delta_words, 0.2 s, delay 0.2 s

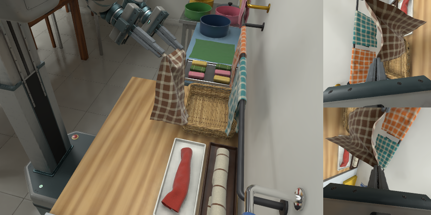R 5 406 722, 77 44 -46, 54 -84 10, 2. L 83 478 887, 73 47 -50, -57 82 -5, 2. Base. Camera 1616, 2 67 75, 100 -3 0

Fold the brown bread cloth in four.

R left 28 down 23 away 11 tipaway 16 cw 9 tipleft 4 close 2 L left 8 up 22 away 17 tipaway 15 cw 7 tipleft 3 close 2 B500500500
